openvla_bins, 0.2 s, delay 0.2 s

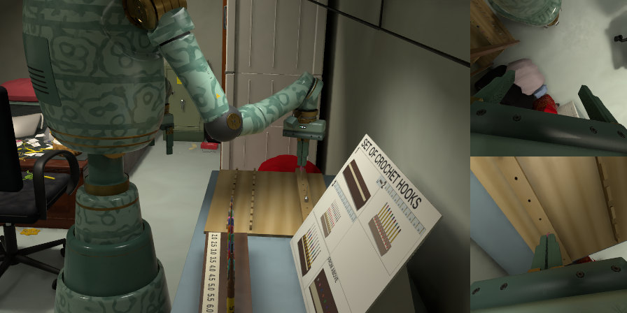R 190 13 1505, -2 95 32, -95 -12 29, 1. L -260 -35 1843, -3 95 31, -62 -26 74, 110. Base. Camera 566, 2 -95 -31

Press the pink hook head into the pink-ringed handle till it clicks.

108 133 87 129 127 127 0 128 128 128 128 128 128 255 128 128 128
